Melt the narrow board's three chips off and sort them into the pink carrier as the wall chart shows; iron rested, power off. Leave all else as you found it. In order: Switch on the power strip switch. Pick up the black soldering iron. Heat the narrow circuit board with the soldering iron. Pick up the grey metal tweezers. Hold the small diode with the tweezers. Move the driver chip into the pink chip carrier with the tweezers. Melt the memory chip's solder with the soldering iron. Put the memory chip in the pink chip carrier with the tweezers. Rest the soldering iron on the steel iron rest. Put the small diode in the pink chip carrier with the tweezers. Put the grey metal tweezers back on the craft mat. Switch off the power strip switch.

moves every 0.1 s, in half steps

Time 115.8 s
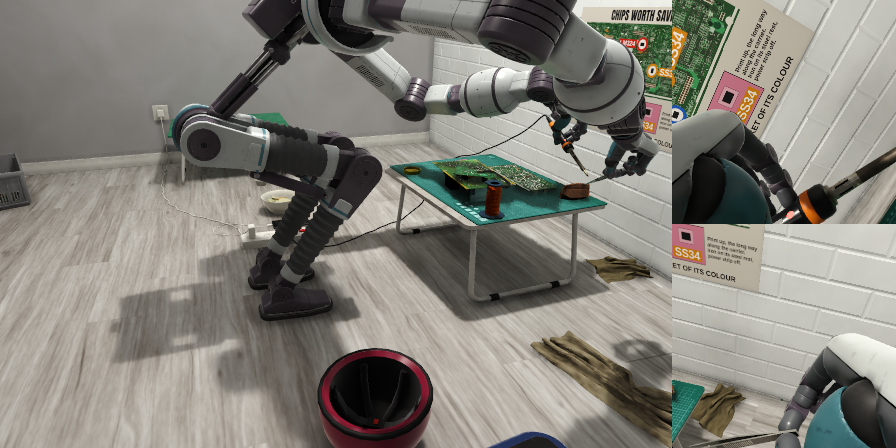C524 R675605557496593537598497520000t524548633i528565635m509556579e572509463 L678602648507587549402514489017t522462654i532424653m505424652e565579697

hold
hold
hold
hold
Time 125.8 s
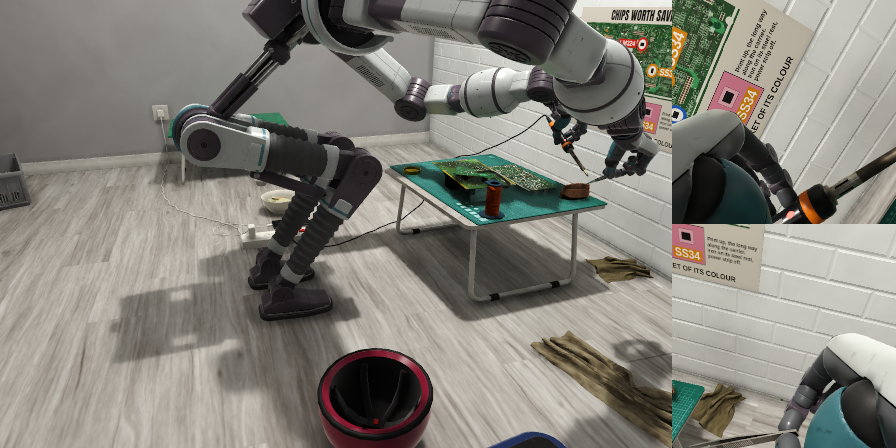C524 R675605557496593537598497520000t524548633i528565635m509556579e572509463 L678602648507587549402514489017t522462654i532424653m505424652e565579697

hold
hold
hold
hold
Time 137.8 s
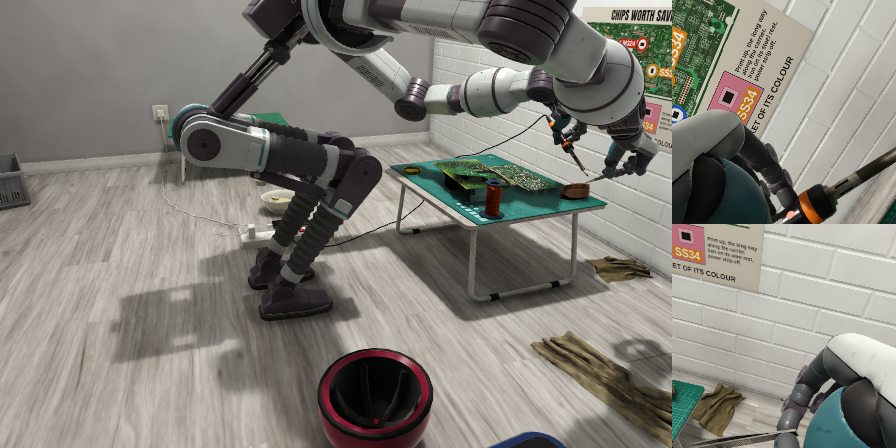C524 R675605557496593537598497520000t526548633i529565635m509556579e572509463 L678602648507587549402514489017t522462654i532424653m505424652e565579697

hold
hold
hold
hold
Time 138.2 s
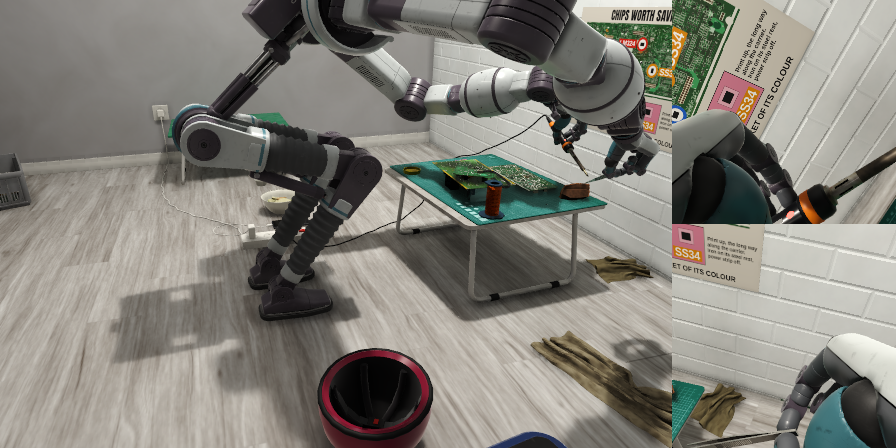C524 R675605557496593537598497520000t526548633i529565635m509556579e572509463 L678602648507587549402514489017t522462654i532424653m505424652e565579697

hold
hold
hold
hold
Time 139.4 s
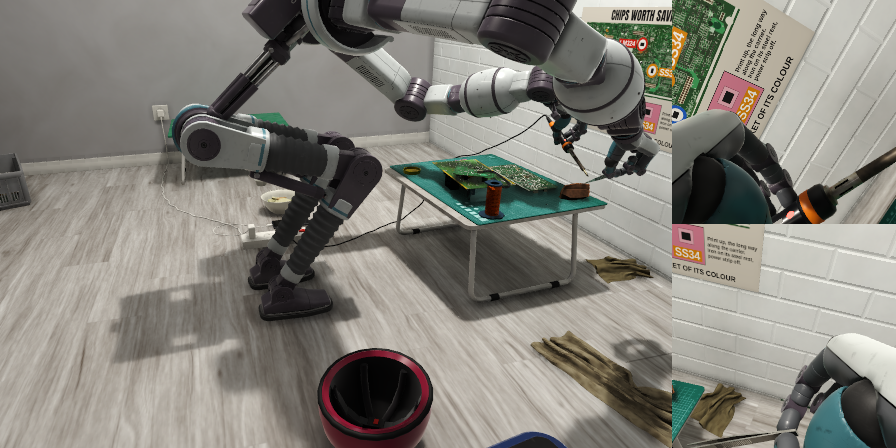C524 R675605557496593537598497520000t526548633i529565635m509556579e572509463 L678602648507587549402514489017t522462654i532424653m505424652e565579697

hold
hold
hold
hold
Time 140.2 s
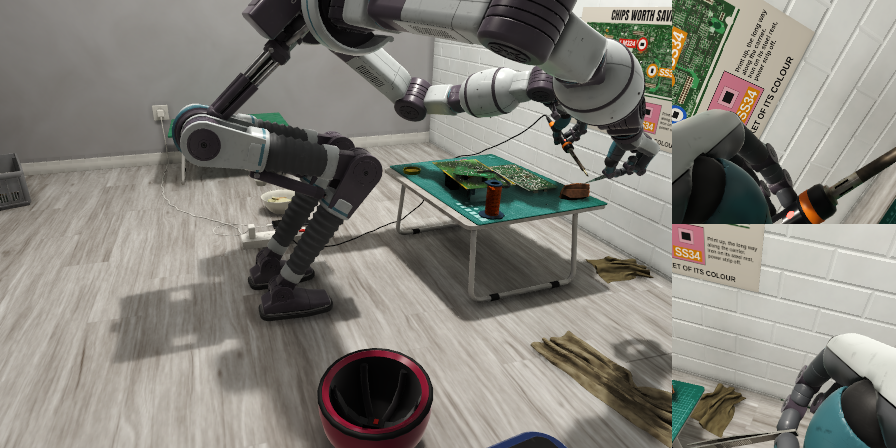C524 R675605557496593537598497520000t526548633i529565635m509556579e572509463 L678602648507587549402514489017t522462654i532424653m505424652e565579697

hold
hold
hold
hold
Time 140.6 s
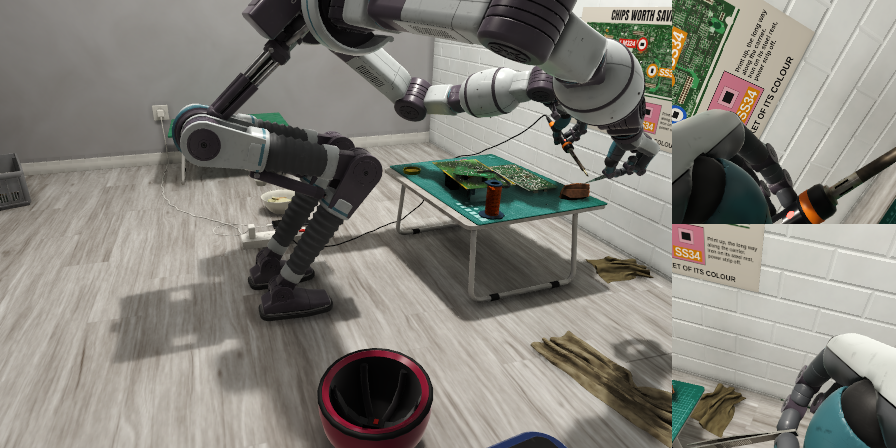C524 R675605557496593537598497520000t526548633i529565635m509556579e572509463 L678602648507587549402514489017t522462654i532424653m505424652e565579697

hold
hold
hold
hold
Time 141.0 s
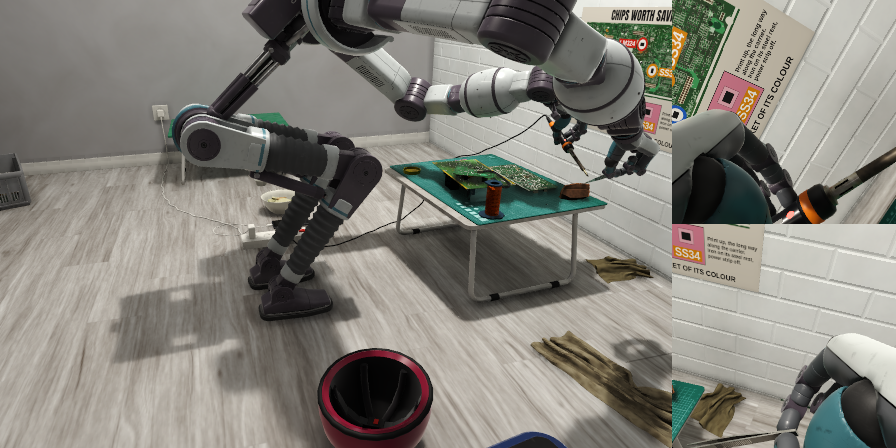C524 R675605557496593537598497520000t526548633i529565635m509556579e572509463 L678602648507587549402514489017t522462654i532424653m505424652e565579697

hold
hold
hold
hold
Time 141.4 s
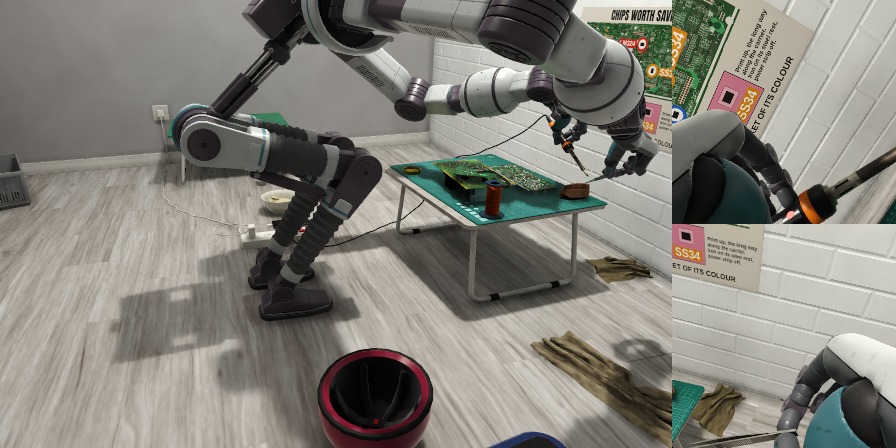C524 R675605557496593537598497520000t526548633i529565635m509556579e572509463 L678602648507587549402514489017t522462654i532424653m505424652e565579697

hold
hold
hold
hold
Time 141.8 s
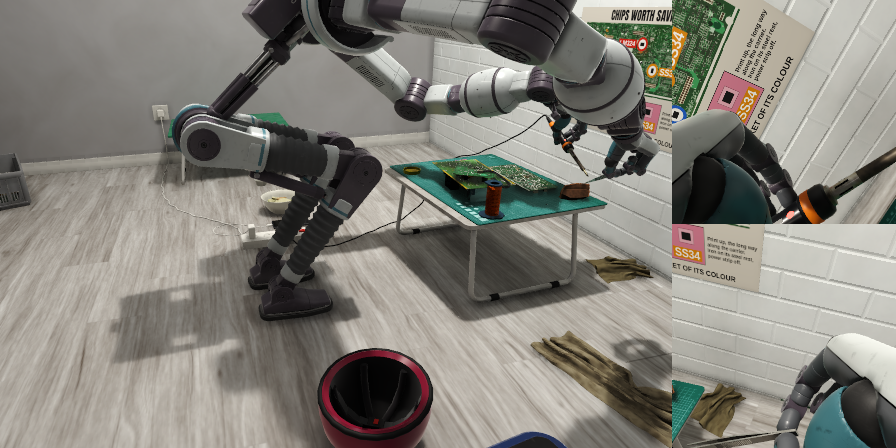C524 R675605557496593537598497520000t526548633i529565635m509556579e572509463 L678602648507587549402514489017t522462654i532424653m505424652e565579697

hold
Rt503508496
hold
hold
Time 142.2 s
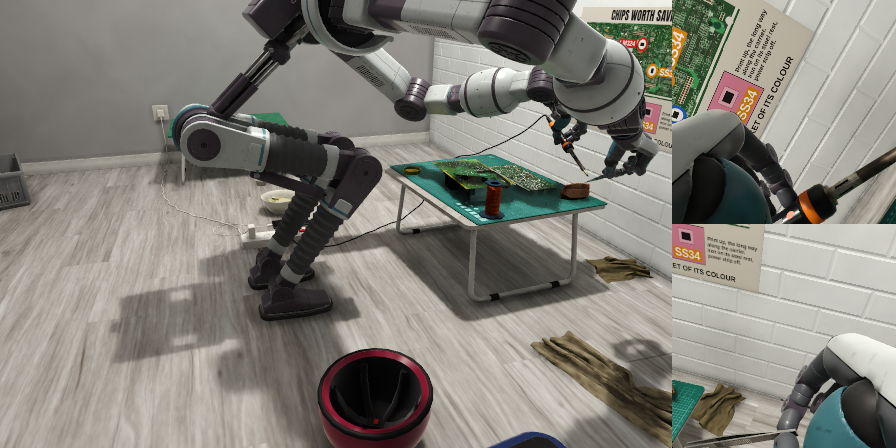C524 R675605557496593537598497520000t526548633i529565635m509556579e572509463 L678602648507587549402514489017t522462654i532424653m505424652e565579697

hold
hold
hold
hold
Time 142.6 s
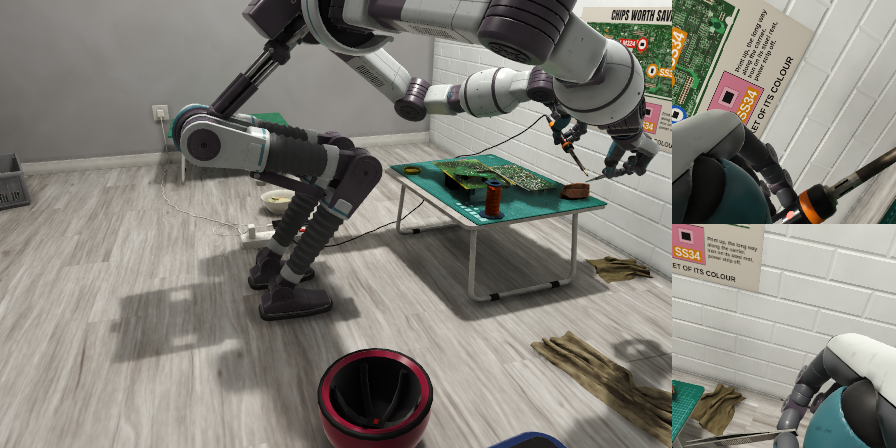C524 R675605557496593537598497520000t526548633i529565635m509556579e572509463 L678602648507587549402514489017t522462654i532424653m505424652e565579697

hold
hold
hold
hold
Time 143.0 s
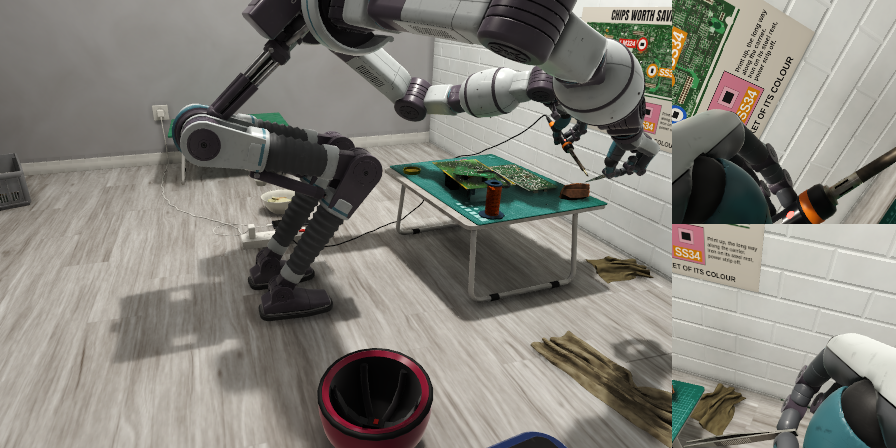C524 R675605557496593537598497520000t526548633i529565635m509556579e572509463 L678602648507587549402514489017t522462654i532424653m505424652e565579697

hold
hold
hold
hold
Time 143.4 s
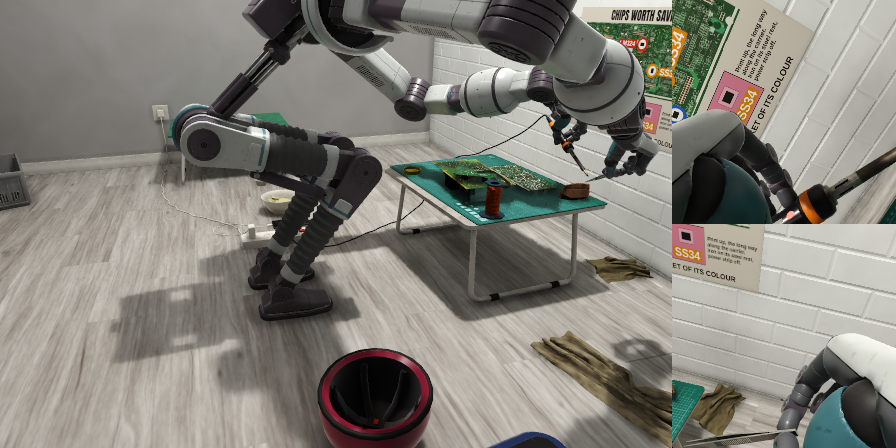C524 R675605557496593537598497520000t526548633i529565635m509556579e572509463 L678602648507587549402514489017t522462654i532424653m505424652e565579697

hold
hold
hold
hold
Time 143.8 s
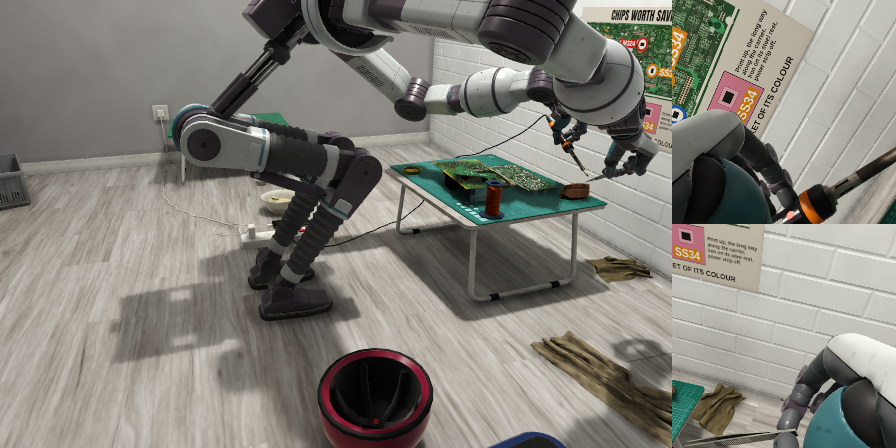C524 R675605557496593537598497520000t526548633i529565635m509556579e572509463 L678602648507587549402514489017t522462654i532424653m505424652e565579697

hold
hold
hold
hold
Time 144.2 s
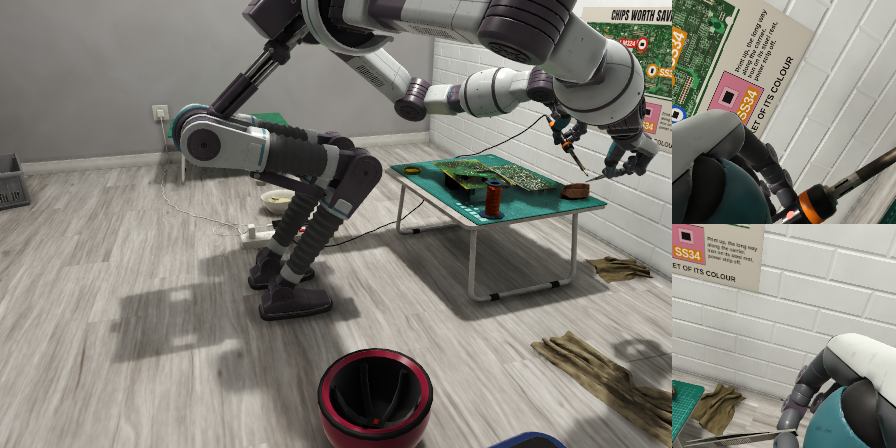C524 R675605557496593537598497520000t526548633i529565635m509556579e572509463 L678602648507587549402514489017t522462654i532424653m505424652e565579697

hold
hold
hold
hold
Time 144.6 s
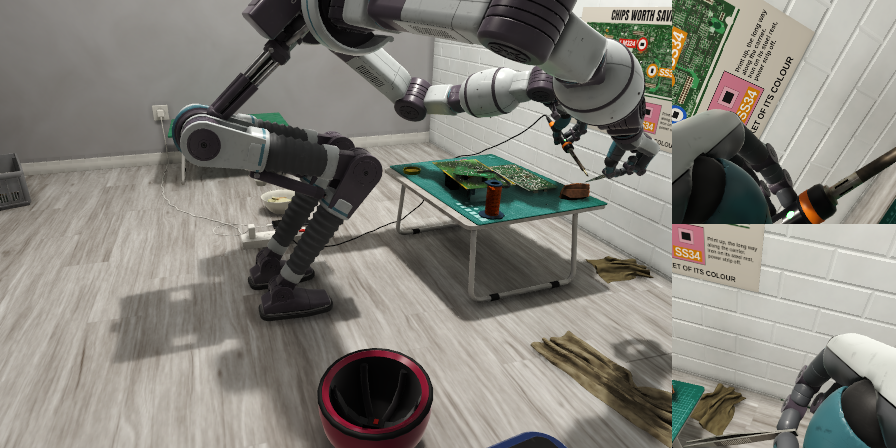C524 R675605557496593537598497520000t526548633i529565635m509556579e572509463 L678602648507587549402514489017t522462654i532424653m505424652e565579697

hold
hold
hold
hold
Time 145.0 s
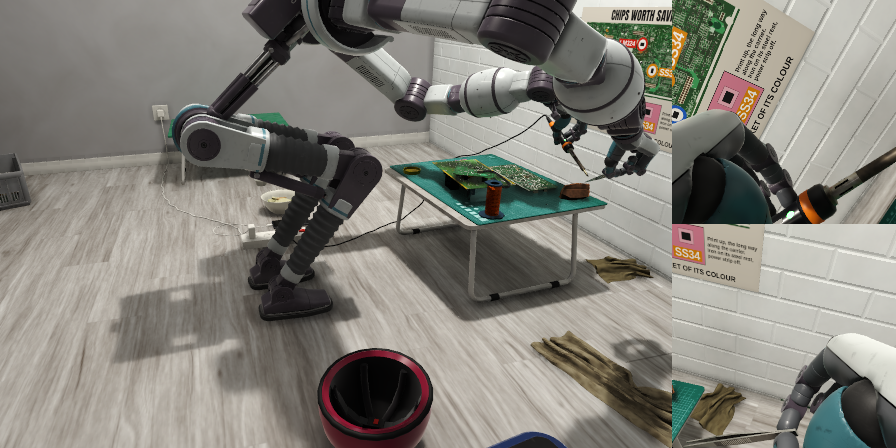C524 R675605557496593537598497520000t526548633i529565635m509556579e572509463 L678602648507587549402514489017t522462654i532424653m505424652e565579697

hold
hold
hold
hold
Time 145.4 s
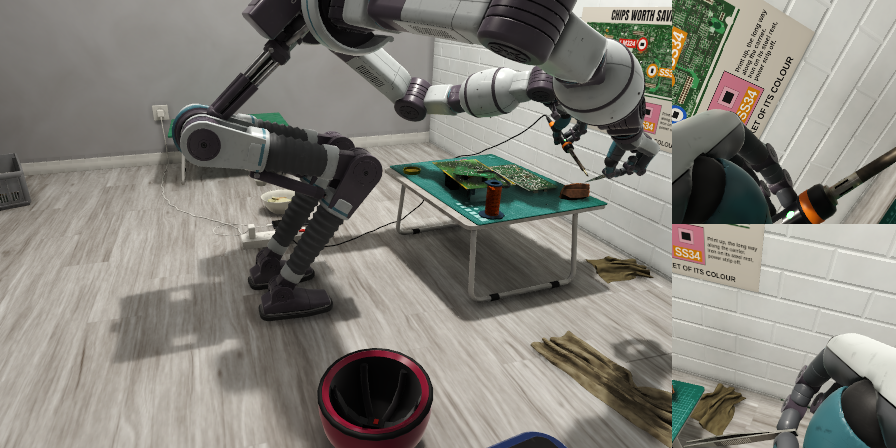C524 R675605557496593537598497520000t526548633i529565635m509556579e572509463 L678602648507587549402514489017t522462654i532424653m505424652e565579697

hold
hold
hold
L505506510
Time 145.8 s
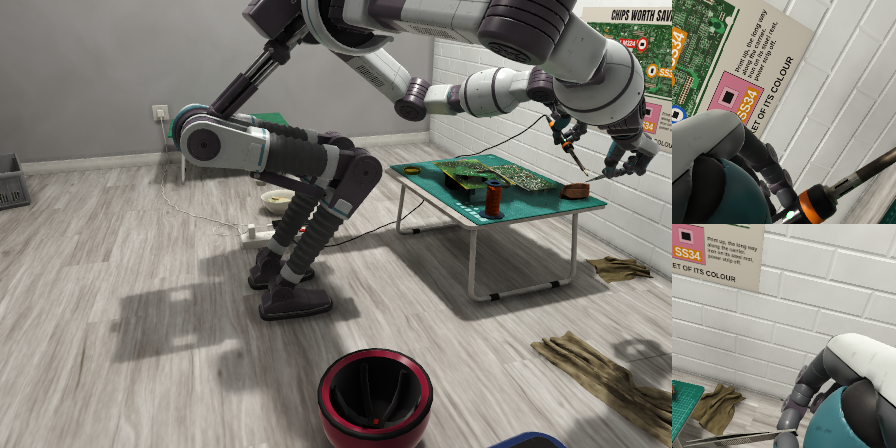C524 R675605557496593537598497520000t526548633i529565635m509556579e572509463 L678602648507587549402514489017t522462654i532424653m505424652e565579697

L510514520
L514524529
L516526530
L512530527
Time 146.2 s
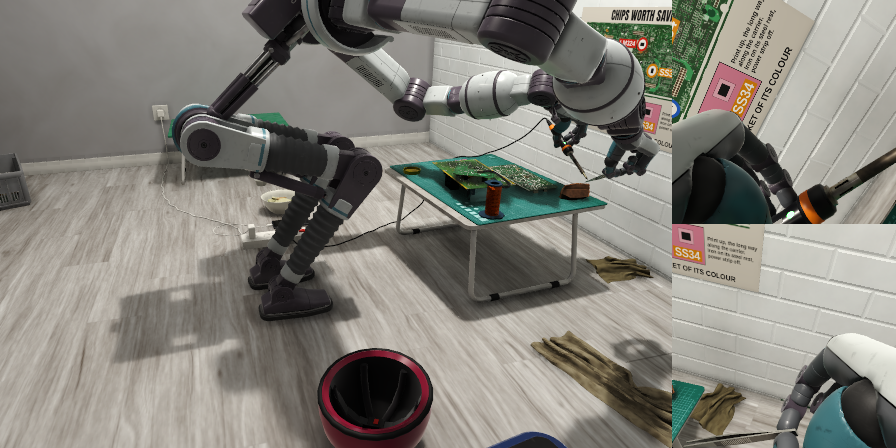C524 R675605557496593537598497520000t526548633i529565635m509556579e572509463 L681607654506587550402514489017t522462654i532424653m505424652e564579698

L510530516
L504528508
L499520502
L498510499
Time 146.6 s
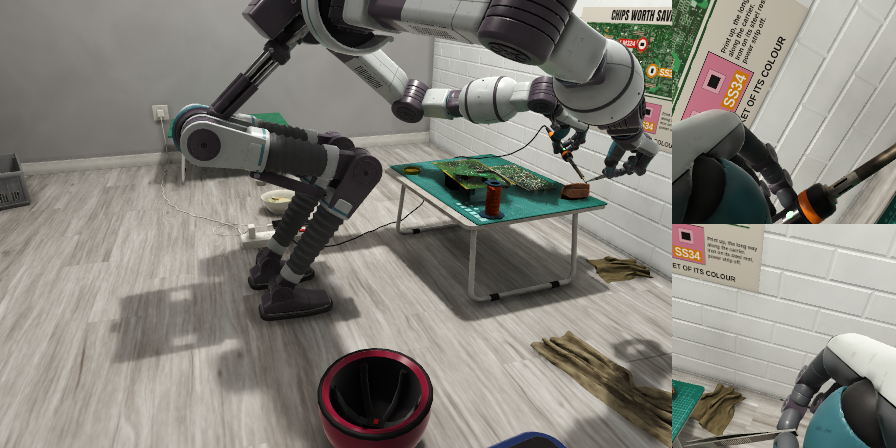C524 R675605557496593537598497520000t526548633i529565635m509556579e572509463 L682612656507587549402514489017t522462654i532424653m505424652e563581699

hold
hold
hold
hold
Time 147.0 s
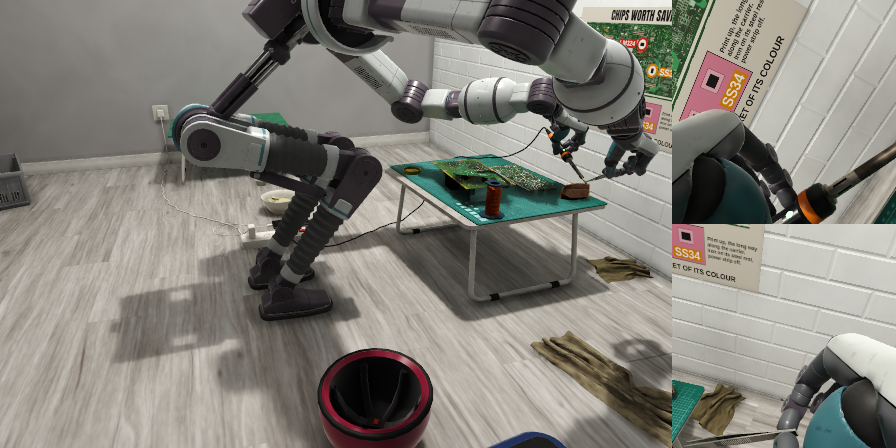C524 R675605557496593537598497520000t526548633i529565635m509556579e572509463 L682613656507587549402514489017t522462654i532424653m505424652e562581699

L492498500
L482498498
L475498499e489506513
L473500500e489506513
